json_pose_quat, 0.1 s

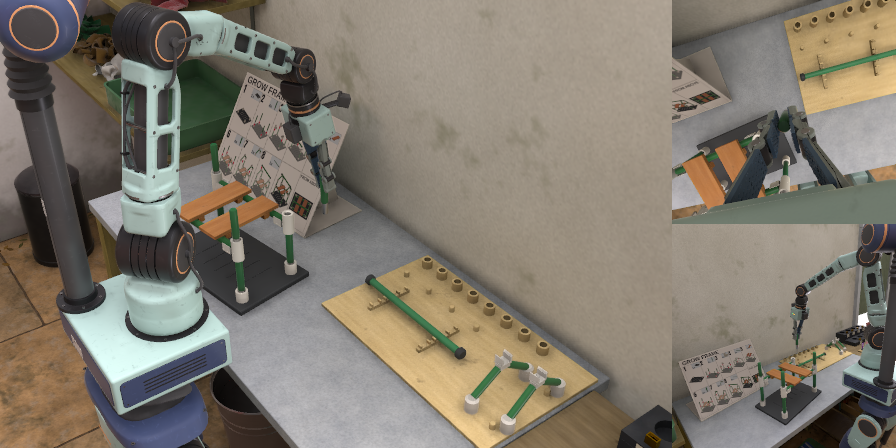R 456 117 1130, 22 -1 -97, 0 -100 2, 15. Base. Camera -367 -1116 2012, 47 68 -56, 82 -57 -1
{"arm": {"position": [0.456, 0.117, 1.130], "rotation": [0.008, 0.994, 0.003, 0.113], "gripper": 0.015}, "base": [0.000, 0.000, 0.000]}

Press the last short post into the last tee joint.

{"arm": {"position": [0.429, 0.163, 1.132], "rotation": [0.005, 0.994, 0.003, 0.110], "gripper": 0.000}}
